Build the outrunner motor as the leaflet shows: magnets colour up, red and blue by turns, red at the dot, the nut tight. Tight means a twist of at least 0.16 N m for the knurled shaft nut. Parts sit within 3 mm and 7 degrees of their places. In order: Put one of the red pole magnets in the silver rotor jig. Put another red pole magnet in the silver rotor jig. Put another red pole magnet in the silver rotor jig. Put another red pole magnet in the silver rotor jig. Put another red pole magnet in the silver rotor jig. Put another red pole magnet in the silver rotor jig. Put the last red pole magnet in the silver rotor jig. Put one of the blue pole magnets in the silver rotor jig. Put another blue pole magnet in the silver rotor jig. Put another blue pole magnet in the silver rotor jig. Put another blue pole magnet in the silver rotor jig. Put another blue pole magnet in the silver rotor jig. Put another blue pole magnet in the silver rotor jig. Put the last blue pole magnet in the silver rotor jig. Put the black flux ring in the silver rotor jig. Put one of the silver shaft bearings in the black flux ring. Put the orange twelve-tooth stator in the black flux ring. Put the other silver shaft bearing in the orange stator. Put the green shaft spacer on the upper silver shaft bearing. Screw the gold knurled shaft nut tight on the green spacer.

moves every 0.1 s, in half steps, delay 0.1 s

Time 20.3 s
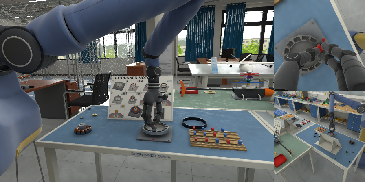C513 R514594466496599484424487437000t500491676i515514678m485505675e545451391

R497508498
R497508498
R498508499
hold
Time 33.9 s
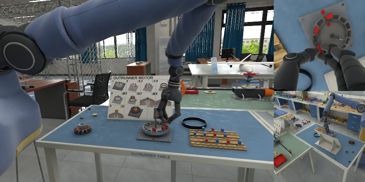C513 R535594479484599500421487560000t500489676i515512679m485504676e547458381

hold
R500498497500500503500
R500500497499502504500
R500502497
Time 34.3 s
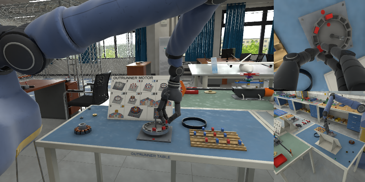C513 R535594479483599500421486560000t500489676i515512679m485504676e547458381

R500504497
R498506499
R498506499
R498506499
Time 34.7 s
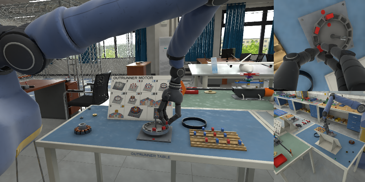C513 R535595478482598500422486561000t500489676i515512679m485504676e547459381

R498506499
hold
hold
hold
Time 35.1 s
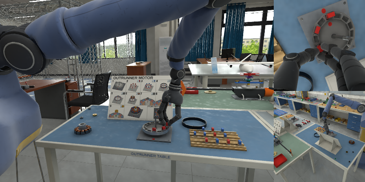C513 R535597478482598500422486561000t500489676i515512679m485504676e548460382

Rt500504499i500494498
R497494498t500501500i500499500m500499500
Rt500499500i500502500m500502500
Rt500497499i500503499m500504500
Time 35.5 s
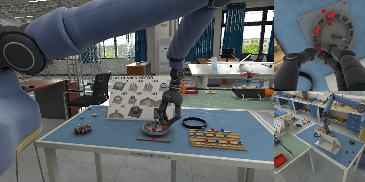C513 R535597478482598500422486561000t500488677i515513679m485504676e548460382

R498496499t500496499i500503499m500505500
Rt500494500i500505500m500508501
Ri500503500m500508502
R498496499i500501500m500507502
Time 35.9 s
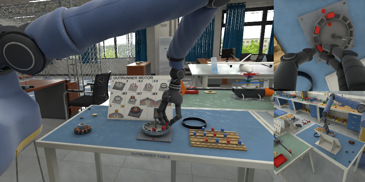C513 R535597478482598500422486561009t500483676i515518679m485511676e548459382

R498484499m500505501
R500470497
R504454491
R516446482500502500500
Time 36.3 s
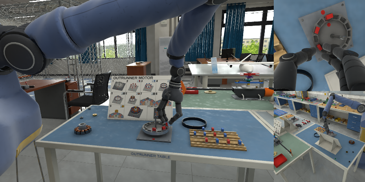C513 R535593478482598500422486561013t500481677i515518678m485517678e547458381

R538460461500506500500
R564482440500510500500
R580494425500514500500
R588496418501514498500
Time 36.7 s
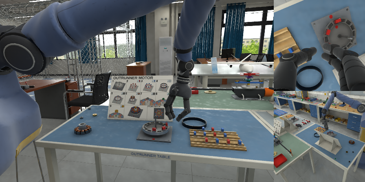C513 R545587469482598501425486565014t500481677i515518678m485517678e543448374

R591500413500514497500
R587508415500514497500
R582526422500514497500
R573542432500512497500
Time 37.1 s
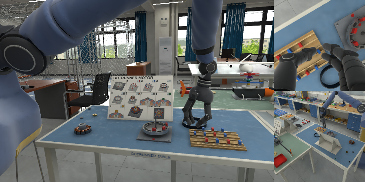C513 R565588451483599503432486572014t500481677i515518678m485517678e538440366

R550538452500508497500
R526524475
R508510489
hold
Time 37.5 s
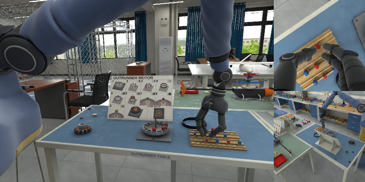C513 R574596443484599504436487576014t500481677i515518678m485517678e538442365

hold
hold
R498504499
R498514499
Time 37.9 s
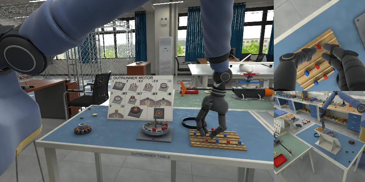C513 R575596442484599503436487575014t500481677i515518678m485517678e538442365

R496520499
R496520499t500504500i500495500m500497501
R497516498t500505500i500494500m500496501
R500510497t500505500i500494500m500496500
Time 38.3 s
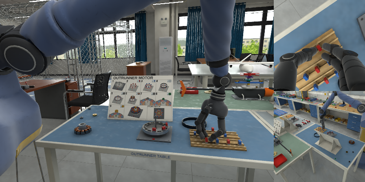C513 R575601442484599503436487575010t500483677i515516679m485516678e540444366

R498502499t500505500i500494500m500494500
Rt500501500i500499500m500494500
Ri500499499m500494500
Rt500503499i500495498m500499499
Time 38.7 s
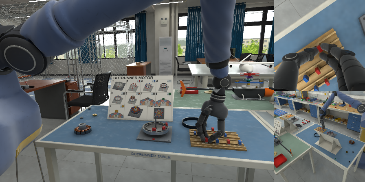C513 R575602442484599503436487575002t500486677i515513679m485510679e540445366

Rt500507497i500492497m500498498
Rt500511496i500490497m500496497
Rt500511496
R497486498i500490496
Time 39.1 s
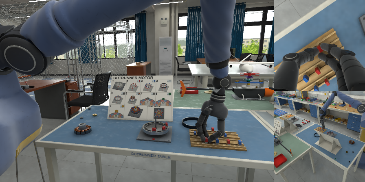C513 R575602442484599503436487575000t500489676i515512679m485506676e540445366

R496470499i500488495m500498499
R491442506500496500500t500508496
R482422514501490498500
R460424538501474498500
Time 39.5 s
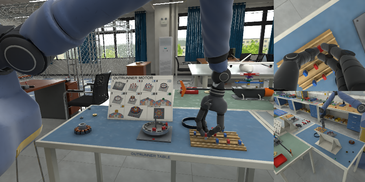C513 R574594443485599503434487574000t500489676i515512679m485504675e538442365

R438440561501458498500
R421468581498448499500
R415488589498442499500
R410500592500440500500
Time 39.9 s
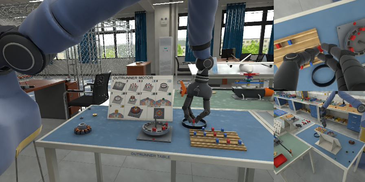C513 R560584457486599499414489549000t500489676i515512679m485504675e537436370

R412498589500440500500
R416500580499446502500
R422502572499450502500
R433510565500456503500
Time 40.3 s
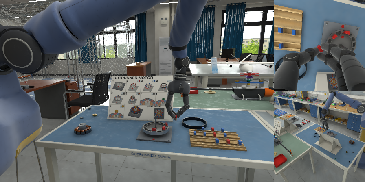C513 R542585476488599492401489510000t500489676i515512679m485504675e542442385

R445520554500464503500
R452530544499470502500e526578549
R459530539499472502500e528592540
R469526529500480503500e514554538
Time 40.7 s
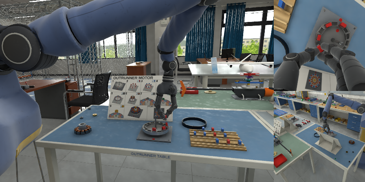C513 R532589486490599489402488486000t500489676i515512679m485504675e547455397

R480516517502488501500e500504534
R488506506e495490524
Re498496506
hold
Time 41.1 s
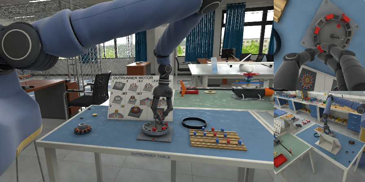C513 R527594491490599488404487475000t500489676i515512679m485504675e548459404

hold
R498498499500500500500
hold
R498496499497500500500
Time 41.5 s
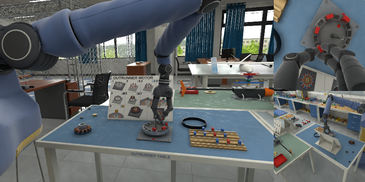C513 R528594491490599488404487475000t500489676i515512679m485504675e548459404

R498498499495500504500
R498502499495500504500
R498506499
R500506497
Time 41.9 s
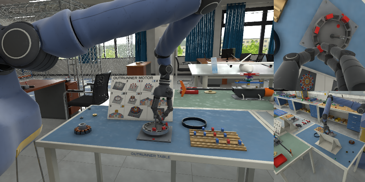C513 R528594491488598485404485476000t500489676i515512679m485504675e548459407

R500506497
R497506498
R497506498
R498504499
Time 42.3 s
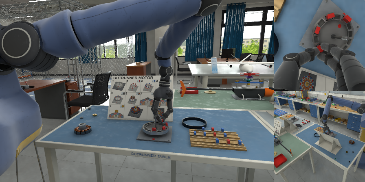C513 R528597491488598485404484476000t500489676i515512679m485504675e548461407

hold
hold
R497496498t500506498
R497494498t500503499i500495498
Rt500500499i500501500m500501500
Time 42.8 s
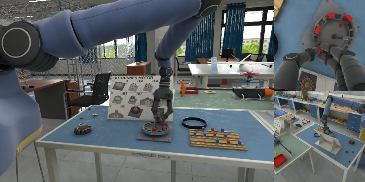C513 R528597491488598485404485476000t500489676i515512679m485504675e548461408

Rt500499499i500502500m500502500
Rt500497500i500503500m500504501
R498496499t500496500i500503499m500505500
Rt500494500i500505499m500508501
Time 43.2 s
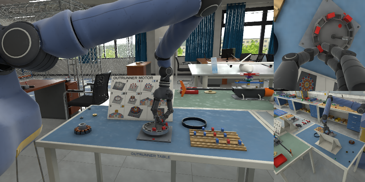C513 R528597491488598485404485476001t500487676i515515679m485506675e548461407

Ri500503499m500508501
R500490497i500501500m500507502
R500482497t500499501
R500466497500502500500m500503501
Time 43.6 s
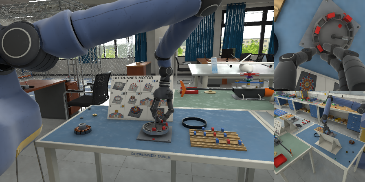C513 R528597491488598485404485476012t500481676i515518678m485514677e548461407

R505448494500504500500
R520450483500512500500e485446484
R545468469501524498500e478432479
R570484455501538496500e476432468
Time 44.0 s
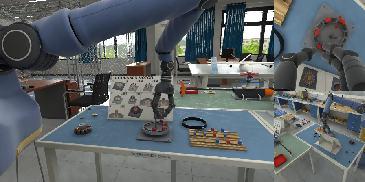C513 R530588489487598486403485480014t500481677i515518678m485517678e546454404

R587492445502546497500e481448459
R597494439502550497500e488470449
R599496436502552497500e494490444
R598498438501552496500
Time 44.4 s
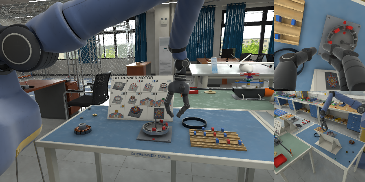C513 R548586479486599491402487511014t500481677i515518678m485517678e542441395

R598496441501552496500
R597500439501552498500
R595506438501552498500
R591520443501550498500
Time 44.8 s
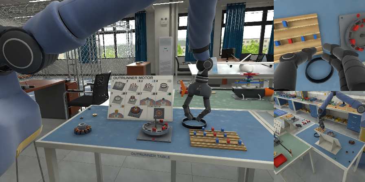C513 R569587466484599498413487548014t500481677i515518678m485517678e541441383

R582538449500544500500
R561542461500534500500
R535530476498520499500
R513512489500508497500
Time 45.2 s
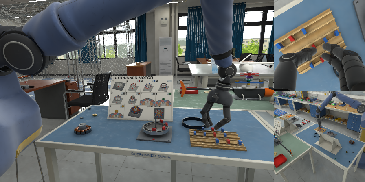C513 R587594456483599503433486573014t500481677i515518678m485517678e543447378

R502502494
hold
R498496499
hold
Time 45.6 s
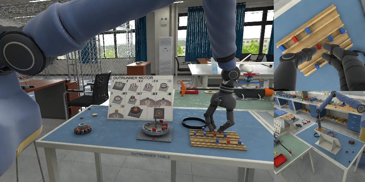C513 R589596454484599504436487576014t500481677i515518678m485517678e543448377

hold
R498504499
R498512499
R497518498
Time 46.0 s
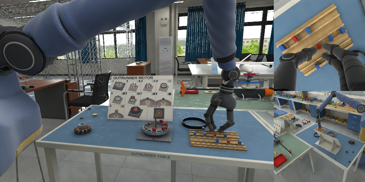C513 R589596454484599504436487576014t500481677i515518678m485517678e543448378

R497520498t500505500i500495500m500497501
R497518500t500506500i500494500m500496501
R498512499t500506499m500495500
Rt500506500i500494500m500494500
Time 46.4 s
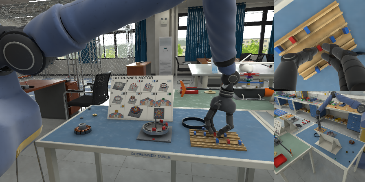C513 R589601454484599503436487576008t500485677i515514679m485515678e545451378

R497498498t500501500i500499500m500494500
Ri500499499m500495500
Rt500503498i500495498m500499499
Rt500508497i500492497m500497498
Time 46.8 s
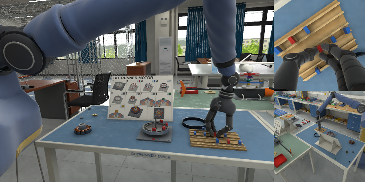C513 R589602454485599503436487576002t500487677i515513679m485509679e545452379

Rt500511495i500490496m500495497
R498494499t500510496
R498484499i500489496
R496468499
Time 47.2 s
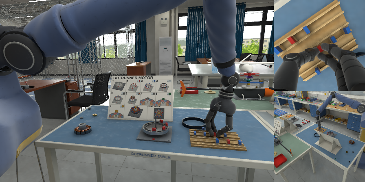C513 R589602454484599503436487576000t500490676i515513679m485505676e545452379

R491442506501494498500
R480424517501482498500
R455434544502460497500
R430462568502440494500
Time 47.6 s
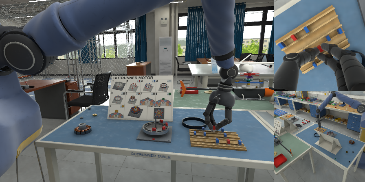C513 R588592456485599503431487572000t500490676i515513679m485505676e542445377

R415484582500424493500
R406494584502418494500e502492571
R396498577501416496500
R393494568501414496500
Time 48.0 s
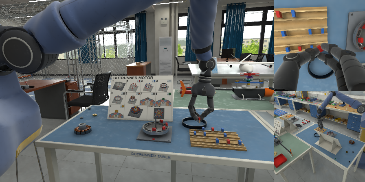C513 R571587473490599498404491527000t500490676i515513679m485505676e541440388

R387494559500414497500
R384494549497416500500e490482574
R379496540496416502500
R376496533494416501500
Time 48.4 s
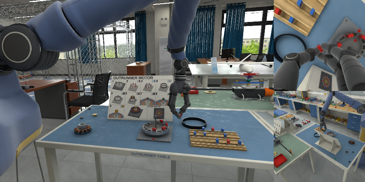C513 R548587486496600492407494465000t500490676i515513679m485505676e539436404

R376496523493418502500
R381498517494424505500e468472584
R408510510496442505500e475486571
R439524505496462505500e490506554
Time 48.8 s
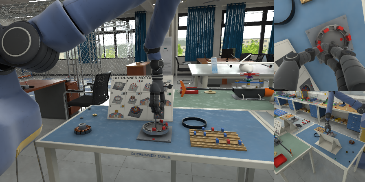C513 R522587492502599486444490418000t500490676i515513679m485505676e533429422

R472526501498482503500e504522532
R491522498e509522514
R500510497
hold
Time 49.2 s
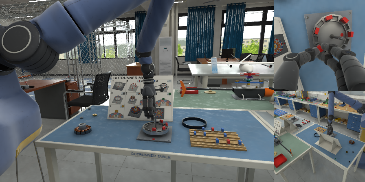C513 R514593493504599484460487409000t500490676i515513679m485505676e531430431

hold
hold
R497498500
R497498500
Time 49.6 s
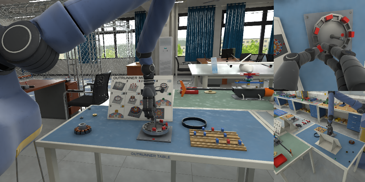C513 R514594493503599484459487410000t500490676i515513679m485505676e532431431

R494498501
hold
R496498499
R497502498
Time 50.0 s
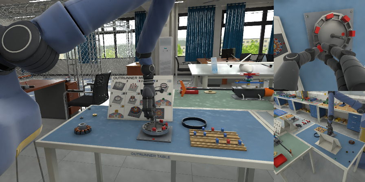C513 R513594493503599484459487410000t500490676i515513679m485505676e532431432

R498506499
R498508499
R498506499
R498506496
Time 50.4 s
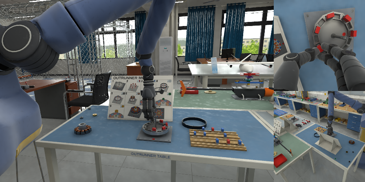C513 R513595493503599484459487410000t500490676i515513679m485505676e532432432

R497506498
R497504498
hold
hold
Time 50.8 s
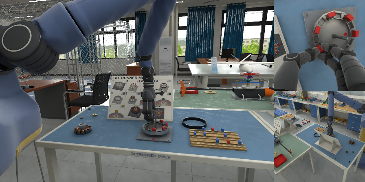C513 R513597493503599484459487410000t500490676i515513679m485505676e532433433

Rt500506498i500491497
R498494499t500502499i500497499m500499500
Rt500499500i500501500m500501500
Rt500498500i500502500m500503500
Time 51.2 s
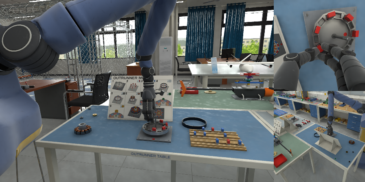C513 R513597493503599484459487410000t500489676i515513679m485504676e532433433

Rt500497500i500503500m500504500
Rt500496499i500504499m500505500
Rt500494500i500504499m500508501
Ri500502499m500508502
